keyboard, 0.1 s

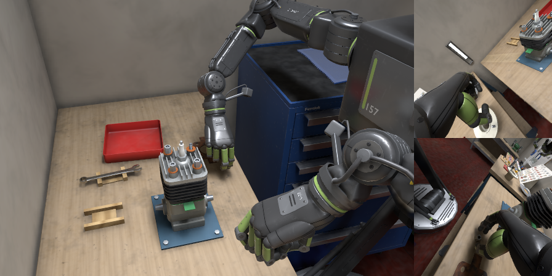R 46 675 847, -1 100 3, 21 3 -98, 28, tips 15 25 124, 24 67 126, 6 68 125, -10 40 66, -22 39 60. L 99 473 369, 0 100 0, 100 0 -1, 18, tips 17 -23 106, 17 -70 108, 6 -44 74, -10 -40 66, -21 -39 60. Base. Camera 706, 0 57 82, 100 0 0

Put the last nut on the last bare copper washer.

R> f4 e1 x7 thumb 0 2 0 index 0 -3 -1 middle 0 -2 0
